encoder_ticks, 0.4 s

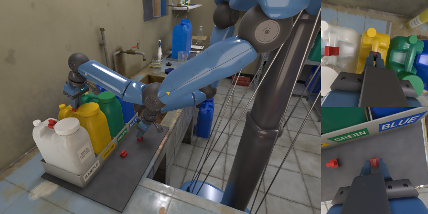R joints -31 1 91 -19 -78 51, 461 -82 374, 38 -13 -91, -32 -95 1, 27. L joints -13 44 68 3 -89 -4, 722 24 622, 39 -12 -91, -31 -95 0, 11. Torso joints 827. Base. Camera 261 671 1039, 9 -84 -53, -99 -10 -1
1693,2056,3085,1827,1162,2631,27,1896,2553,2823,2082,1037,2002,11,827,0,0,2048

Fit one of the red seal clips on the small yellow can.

1693,2057,3067,1829,1180,2638,0,1897,2555,2815,2085,1035,2002,27,826,0,0,2048
